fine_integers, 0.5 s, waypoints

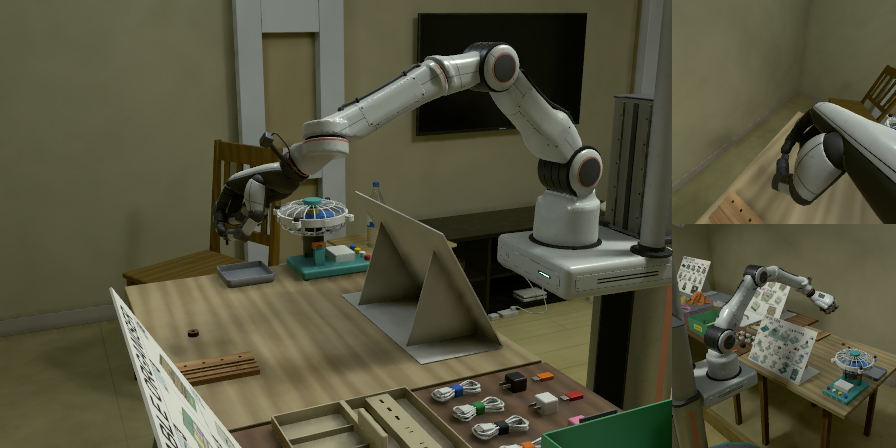R 895 33 238, 50 12 -86, 34 -94 6, 1, tips 24 50 155, 26 80 157, 9 64 90, -14 60 80, -31 60 73. Base. Camera 1097 1403 631, -29 -92 -26, -95 31 -1
89489,3268,23789,-29466,-5479,-8301,62,2437,4977,15478,2596,7976,15668,910,6361,8960,-1404,6038,7995,-3113,5957,7257,0,0,0

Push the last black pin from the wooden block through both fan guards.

82573,-1847,31789,-30954,-174,-8364,0,2625,6152,14963,2704,7000,15194,906,6341,9014,-1420,6069,7960,-3064,5954,7254,3,20,2
